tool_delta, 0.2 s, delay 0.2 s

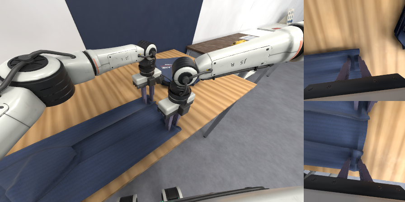R 86 393 243, 1 100 0, 83 0 56, 30. L -20 392 400, 0 100 0, 83 0 56, 30. Base. Head -8 45. Camera 409, 0 71 71, 100 0 0

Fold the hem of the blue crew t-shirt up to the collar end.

R499501503501501500495 L500500504500499500495 B500500500
